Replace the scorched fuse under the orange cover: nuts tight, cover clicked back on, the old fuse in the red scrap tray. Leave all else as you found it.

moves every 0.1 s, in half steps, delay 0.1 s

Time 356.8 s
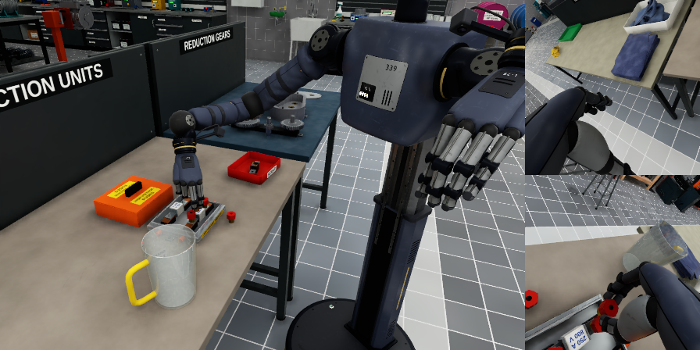C529 R451639465500600501538501408020t515529624i524564625m506565625r490541558l479541552e488593543 L561553347500600500582500558096t515512623i521394624m504394625r487393622l472396602e645554354

R420510529500438500500
R437520522500444500500r500502499l500500499
R460530515501456502500
R484536509501468502500
R498530504501482502500
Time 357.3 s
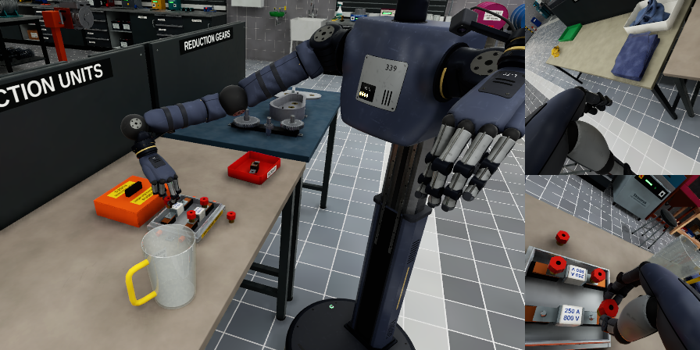C529 R434643471501600500578499437020t515530624i524564625m506565625r490543556l478542551e479583520 L561553347500600500582500558096t515512623i521394624m504394625r487393622l472396602e645554354

hold
hold
hold
R498504501
R500506503
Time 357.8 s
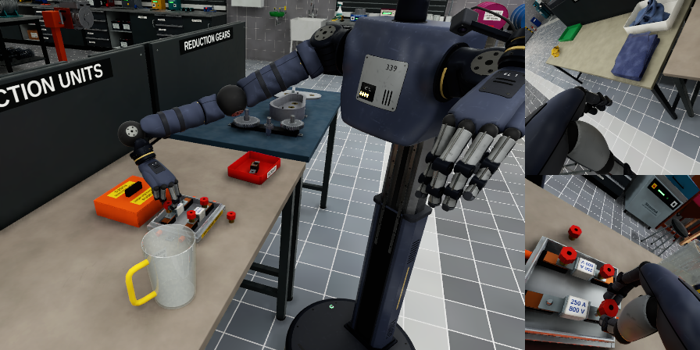C529 R434646472500600500581500441020t515530624i524564625m506565625r490543556l478542551e479582519 L562553347500600500582500558096t515512623i521394624m504394625r487393622l472396602e645554354

R501508502
R500510500
R500512500
R500512500500504500500
R500508500500522500500
